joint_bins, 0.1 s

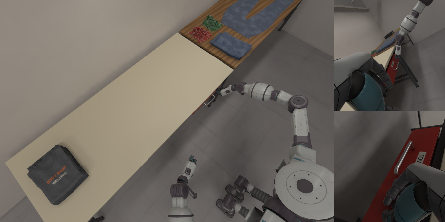R joints 123 69 -116 73 127 -23 -115, 848 -657 698, 62 -42 -66, 29 91 -30, 10, tips 22 43 153, 30 73 154, 6 73 154. L joints 131 77 -98 123 127 -37 -45, 606 189 936, 12 -35 -93, -29 88 -37, 44, tips 21 -25 153, 30 -90 154, 6 -90 154. Torso joints 303. Base. Camera 638 441 2178, 27 -33 -90, -74 -67 2

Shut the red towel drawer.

128 127 128 127 128 128 128 24 128 128 128 128 128 128 128 128 128 128 128 128 128 128 128 128 95 128 128 128 128 128 128 128 128 128 128 128 128 128
